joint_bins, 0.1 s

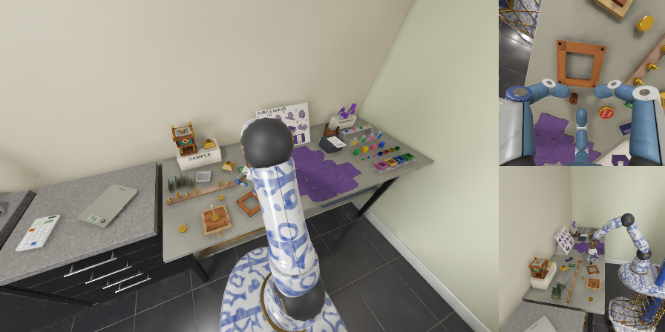R joints -13 28 -20 108 13 47 -15, 497 -21 122, -1 0 -100, 100 2 -1, 40, tips 0 -28 132, 24 14 133, -24 14 132. Torso joints 582. Base. Camera 19 129 759, 68 -19 -70, -27 -96 0

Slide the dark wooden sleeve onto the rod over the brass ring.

139 136 129 123 131 126 118 72 128 128 128 128 128 128 128 128 128 128 128 128 128
